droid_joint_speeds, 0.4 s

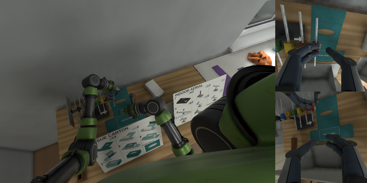R joints -11 -27 137 47 -73 98, 371 -67 1012, 43 22 -88, -3 -97 -25, 24, tips 0 -21 145, 12 20 146, -12 20 146. L joints -18 16 86 41 -85 113, 543 -19 934, 2 -7 -100, 3 -100 7, 16, tips 0 21 146, 12 -12 144, -12 -12 143. Torso joints 719. Base. Camera 88 -26 1709, 47 -18 -86, -36 -93 0

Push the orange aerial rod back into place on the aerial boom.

[0.00, 0.00, 0.00, 0.00, 0.00, 0.00, 0.81, 0.000, 0.000, 0.000, 0.000, 0.000, 0.000, 0.000, 0.000, 0.000, 0.00, 0.00, 0.00, 0.00, 0.00, 0.00, 0.61, 0.000, 0.000, 0.000, 0.000, -0.016, -0.001, 0.000, -0.019, -0.001, 0.000, 0.000, 0.000, 0.000]
